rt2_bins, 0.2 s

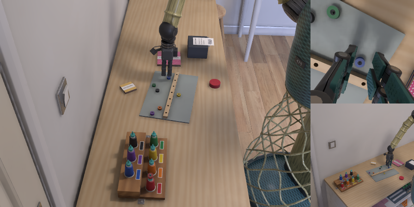R 580 -450 56, 1 0 -100, -36 -93 0, 28. Base. Camera 1066 863 1080, -23 -71 -67, -95 31 0

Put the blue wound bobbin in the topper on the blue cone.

0 128 128 119 128 128 128 191 128 128 128
